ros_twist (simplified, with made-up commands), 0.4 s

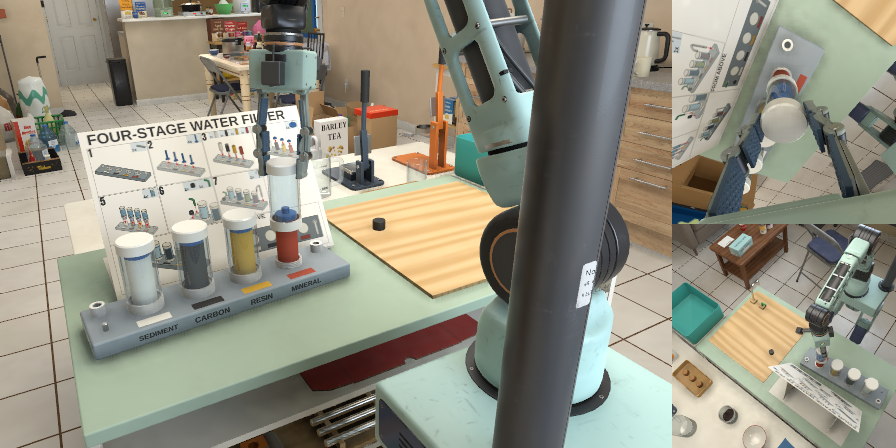R 519 83 217, -10 11 -99, -72 -69 -1, 54. Base. Camera -300 415 483, 81 -43 -39, -47 -88 -2

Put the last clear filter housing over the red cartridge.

twist: {linear: {x: 0.001, y: -0.002, z: -0.109}, angular: {x: 0.00, y: 0.00, z: 0.00}}
gripper: {position: 0.045}
cmd_vel: {linear: {x: 0.000, y: 0.000}, angular: {z: 0.000}}
